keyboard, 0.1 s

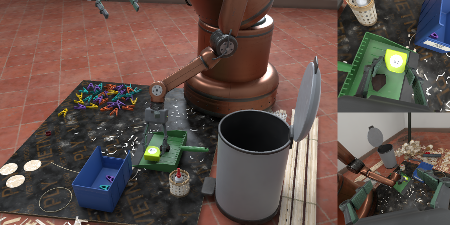R -217 454 1460, 48 54 -69, -82 -1 -58, 138. L -108 988 1187, -11 89 -44, -97 -1 23, 73. Camera 1055, -2 56 83, 100 4 0

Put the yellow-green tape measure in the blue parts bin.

L> a6 r20 s2 e3 x10
